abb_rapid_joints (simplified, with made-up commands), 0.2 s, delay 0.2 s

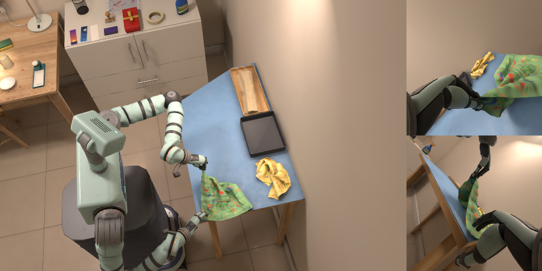R joints -9 32 -8 136 56 -51 0, 381 -173 4, 39 29 -87, 70 52 49, 63, tips 13 1 105, 18 77 105, 3 77 105. L joints 84 38 -69 127 85 -129 144, 441 24 124, 14 0 -99, -99 0 -14, 0, tips 14 -34 106, 19 -45 106, 3 -39 106. Torso joints 223. Base. Camera 431 -734 1616, 2 53 -85, 98 -19 -9
T_ROB_R: MoveAbsJ [-9.2,31.8,-8.0,135.8,56.0,-50.8,-0.4], v10, fine, tool0;
T_ROB_R: g_MoveTo 63.1;
T_ROB_R: Set_thumb [12.8,1.4,104.6];
T_ROB_R: Set_index [18.0,77.2,105.1];
T_ROB_R: Set_middle [3.2,77.1,105.2];
T_ROB_L: MoveAbsJ [83.6,38.3,-69.3,127.1,85.5,-129.3,144.4], v10, fine, tool0;
T_ROB_L: g_MoveTo 0.0;
T_ROB_L: Set_thumb [14.2,-34.5,105.9];
T_ROB_L: Set_index [19.1,-45.0,106.4];
T_ROB_L: Set_middle [3.2,-38.6,105.7];
Set_torso [223.1];
Set_base [0.0,0.0,0.0];

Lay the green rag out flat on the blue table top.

T_ROB_R: MoveAbsJ [-10.1,32.0,-8.3,134.7,56.4,-47.3,-3.4], v30, fine, tool0;
T_ROB_R: g_MoveTo 63.3;
T_ROB_R: Set_thumb [12.8,1.5,104.6];
T_ROB_R: Set_index [17.9,77.2,105.5];
T_ROB_R: Set_middle [3.3,77.8,105.6];
T_ROB_L: Set_thumb [13.6,-49.8,101.1];
T_ROB_L: Set_index [17.1,-33.9,102.3];
T_ROB_L: Set_middle [3.8,-34.3,103.3];
Set_base [-0.1,-0.1,0.0];
